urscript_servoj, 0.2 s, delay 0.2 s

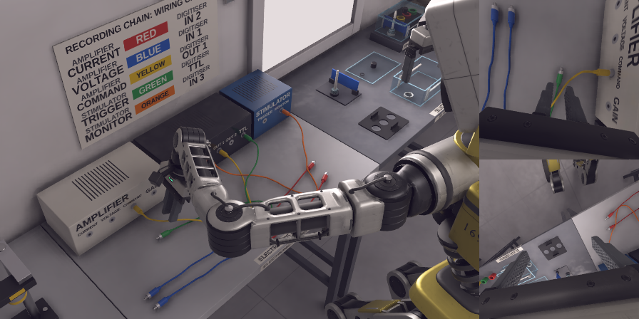R joints 124 43 -88 110 124 -104 73, 340 -151 1088, 0 0 -100, 0 100 0, 110. L joints 84 77 -89 90 -110 93 111, 411 532 853, -5 34 -94, 99 13 0, 21. Torso joints 329. Base. Camera -405 785 1821, 64 -35 -69, -48 -88 0
servoj([2.1715, 0.7437, -1.5272, 1.9259, 2.1564, -1.8210, 1.2683]) # right
rq_move(0) # right
servoj([1.4657, 1.3379, -1.5548, 1.5701, -1.9247, 1.6164, 1.9405]) # left
rq_move(205) # left
set_torso([0.329])
set_base([0.000, 0.000, 0.0000])

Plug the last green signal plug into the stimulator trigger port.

servoj([1.3681, 1.3303, -1.5848, 1.4784, -1.9283, 1.4672, 1.9152]) # left
